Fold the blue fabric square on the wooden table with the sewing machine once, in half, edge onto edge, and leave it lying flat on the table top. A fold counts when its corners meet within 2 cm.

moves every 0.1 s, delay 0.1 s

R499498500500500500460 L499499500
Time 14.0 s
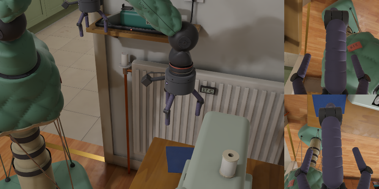C533 R525635435500600500543500410102e457518442 L449615550500600500543500410102e391495579

R498505502502500496460
R497516504505499490460
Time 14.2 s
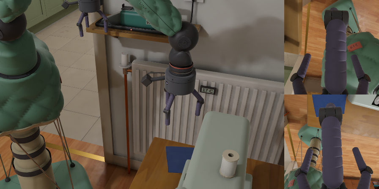C533 R525635435501600501543500410102e457518442 L449615550500600500543500410102e391495579

R495526506506498484500 L498498501
R496530506506498481460
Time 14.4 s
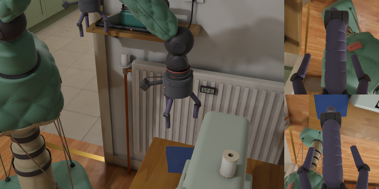C533 R525640436509599505544500410076e455519440 L449615550500600500543500410102e391495579

R497532505504498480471
R499535505502498480500
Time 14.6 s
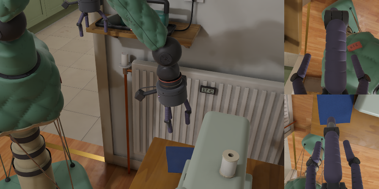C533 R524646438521597508545497411047e455520438 L449615550500600500543500410102e391495579

R500538503497499480500
R502541500493500481500
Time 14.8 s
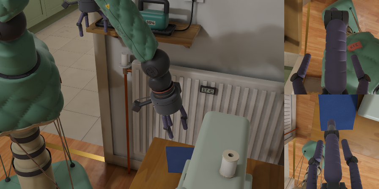C533 R525653438533594508545492411047e455523437 L449615550500600500543500410102e391495579

R504542498491501481500
R507543498492502481500
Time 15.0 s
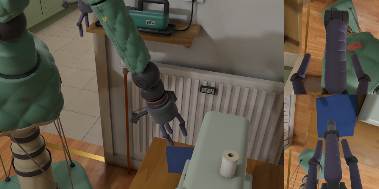C533 R525661438543590503543482412047e458528436 L449615550500600500543500410102e391495579

R508537498494501483500
R507528499497500486500
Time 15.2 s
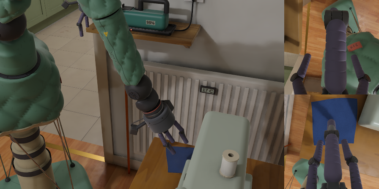C533 R527669437553585499540474412047e461536434 L449615550500600500543500410102e391495579

R505515500499499490500
R502506501
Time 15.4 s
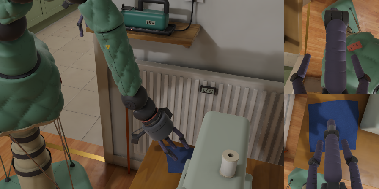C533 R528673437559581498538470413047e463541433 L449615550500600500543500410102e391495579

hold
hold
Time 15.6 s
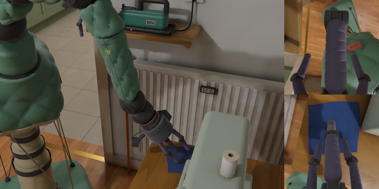C533 R529673437560580498538470413047e463542433 L449615550500600500543500410102e391495579

hold
L499499500
R498498500
R498497501
R498496501
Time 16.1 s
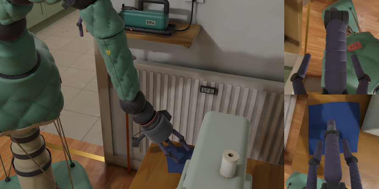C533 R528673437560580498538470413047e463542433 L449615550500600500543500410102e391495579

hold
hold
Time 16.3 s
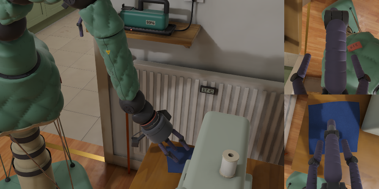C533 R528673437560580498538470413047e463541433 L449615550500600500543500410102e391495579

hold
R499499500
R498500499
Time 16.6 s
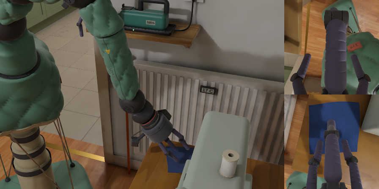C533 R528673437560580498538470413047e463541433 L449615550500600500543500410102e391495579

R498502499501500499500
R499504499
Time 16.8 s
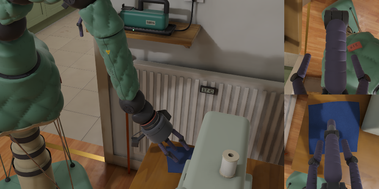C533 R528673437560580499538470413047e463542433 L449615550500600500543500410102e391495579

R499505500
R499504501
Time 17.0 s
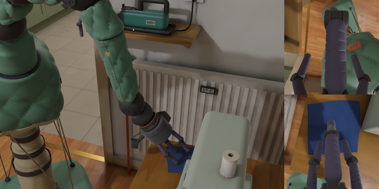C533 R528675437561580499538470412047e463543432 L449615550500600500543500410102e391495579

R498504501
R499504501
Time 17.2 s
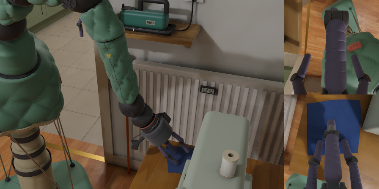C533 R528676437561579499538470412047e464544432 L449615550500600500543500410102e391495579

R499498500
hold
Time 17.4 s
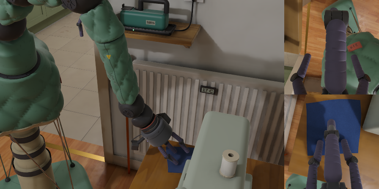C533 R528676437561579499538470412047e464544432 L449615550500600500543500410102e391495579

R499498501
hold
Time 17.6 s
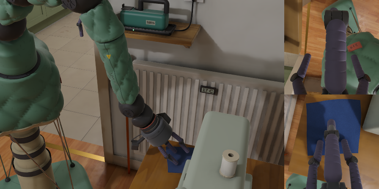C533 R528675437561580499538470412047e464544432 L449615550500600500543500410102e391495579

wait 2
R497498501500501500500
R489498504500505500500
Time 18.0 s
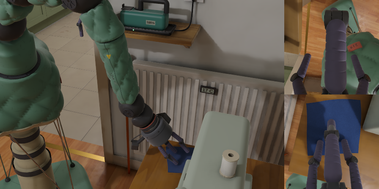C533 R528675437561580499538470412047e464544432 L449615550500600500543500410102e391495579

R479499507500509500500
R472499510500512500500
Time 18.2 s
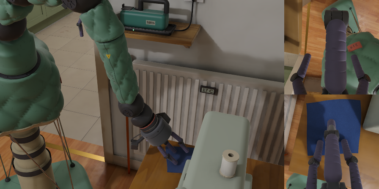C533 R526675438560580497535470411047e463543433 L449615550500600500543500410102e391495579

R470499510500513500500
R469499509500513500500
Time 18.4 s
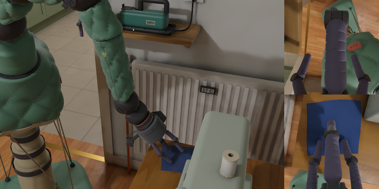C533 R521675439560580493528470409047e463542435 L449615550500600500543500410102e391495579

R469499509500513500500
R469499510500513500500
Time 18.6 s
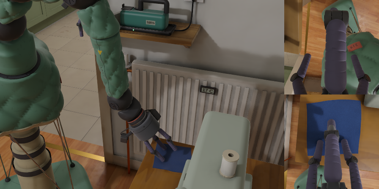C533 R516676441559580488521470407047e463542436 L449615550500600500543500410102e391495579

R471499509500512500500
R479499506500508500500
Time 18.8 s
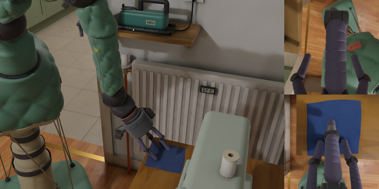C533 R511676443558580483513470405047e463542437 L449615550500600500543500410102e391495579

hold
hold
